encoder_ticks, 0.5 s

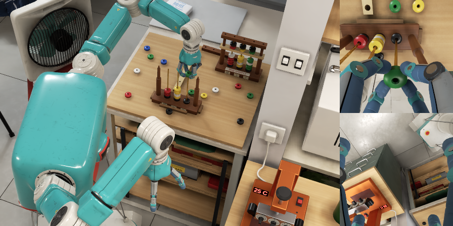R joints 147 78 -95 93 135 -115 -40, 349 -296 1198, 0 0 -100, 0 100 0, 126, tips 0 -73 123, 72 0 123, 0 72 123, -72 0 123. L joints 104 89 -86 108 -70 91 67, 429 375 956, -1 0 -100, 89 46 0, 22, tips 0 15 123, 18 0 123, 0 -20 124, -18 0 123. Torso joints 313. Base. Camera 402 -1031 2349, -2 65 -76, 100 6 3
3718,2939,966,3103,3582,737,1594,126,0,-73,123,72,0,123,0,72,123,-72,0,123,3236,3059,1071,3279,1257,3082,2816,22,0,15,123,18,0,123,0,-20,124,-18,0,123,313,0,0,2048

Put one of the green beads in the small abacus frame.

3718,2939,966,3103,3582,738,1594,126,0,-73,123,72,0,123,0,72,123,-72,0,123,3160,3054,1032,3322,1194,2974,2832,7,0,9,121,9,0,119,0,-9,120,-10,0,119,313,0,0,2048
